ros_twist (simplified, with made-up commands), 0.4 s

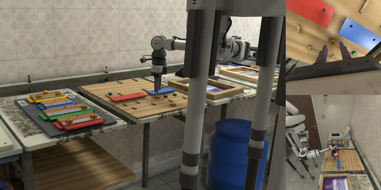R 703 -178 58, 0 0 -100, 64 -77 0, 39. Base. Camera -467 753 478, 78 -56 -29, -58 -82 3

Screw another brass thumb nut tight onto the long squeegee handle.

twist: {linear: {x: 0.000, y: 0.003, z: -0.044}, angular: {x: 0.00, y: 0.00, z: 0.26}}
gripper: {position: 0.039}
cmd_vel: {linear: {x: 0.000, y: 0.000}, angular: {z: 0.000}}
